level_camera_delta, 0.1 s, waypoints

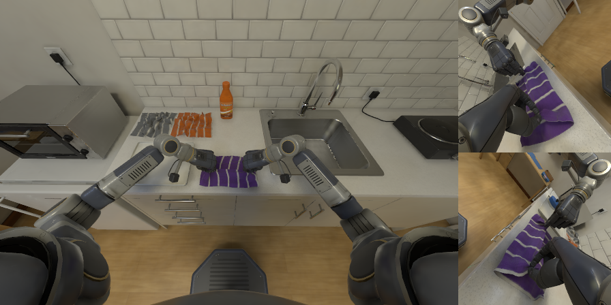R 93 582 357, 0 98 21, -100 0 0, 0, tips 16 40 123, 17 54 124, 7 45 63, -10 43 56, -22 42 51. L -89 581 358, 0 98 21, -100 0 1, 0, tips 16 -40 122, 17 -55 124, 7 -45 63, -10 -43 56, -22 -41 51. Base. Head 0 52. Camera 1540, 0 78 62, 100 0 0

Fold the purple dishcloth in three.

R500510505494501500500t502522489i504478489m500500500r500500500l500500500 L500510505494500501500t502478490i503522489m500501501r501500500l500500500 B500501500 E501499
